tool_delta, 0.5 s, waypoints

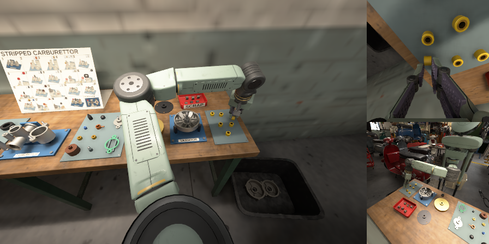R 251 442 476, 14 94 30, -91 0 41, 14. Base. Head -5 46. Camera 483, 0 72 69, 100 0 0

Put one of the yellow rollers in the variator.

R490514426500500500497 B500500500
